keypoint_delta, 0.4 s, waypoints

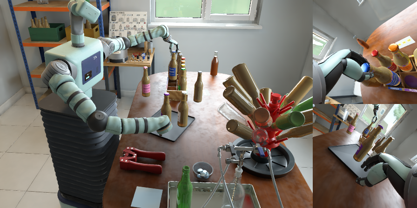R 30 802 1126, -11 95 29, 35 -24 90, 30, tips 12 18 104, 20 61 105, 5 61 106. L 131 624 1906, 0 100 0, -88 0 -48, 21, tips 14 -21 105, 20 -54 106, 6 -54 105. Base. Camera 899, 0 49 87, 100 0 0

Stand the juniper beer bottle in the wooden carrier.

R500500500499500496502498504t500501500i500499500m500499500 L501526499513500508487500494t501477492i498514495m500510496 B500500500
